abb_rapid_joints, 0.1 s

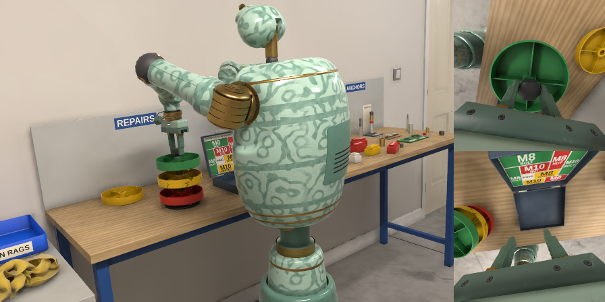R joints 113 59 -99 119 -115 113 -143, 402 -262 273, 0 -1 -100, -25 -97 1, 57. L joints 119 1 -124 79 145 -76 163, 487 -10 209, 0 -1 -100, 98 -19 0, 40. Torso joints 382. Base. Camera -600 1148 532, 58 -79 -21, -81 -58 -8
T_ROB_R: MoveAbsJ [113.4,58.8,-98.5,118.7,-115.2,112.6,-143.0], vmax, fine, tool0;
T_ROB_R: g_MoveTo 56.7;
T_ROB_L: MoveAbsJ [119.1,0.5,-124.3,78.6,145.4,-76.1,163.4], vmax, fine, tool0;
T_ROB_L: g_MoveTo 40.0;
Set_torso [382.0];
Set_base [0.0,0.0,0.0];

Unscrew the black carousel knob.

T_ROB_R: MoveAbsJ [113.4,58.9,-98.5,118.7,-115.2,112.6,-143.0], vmax, fine, tool0;
T_ROB_L: MoveAbsJ [119.3,0.6,-124.2,78.6,145.7,-76.4,163.4], vmax, fine, tool0;
T_ROB_L: g_MoveTo 52.0;
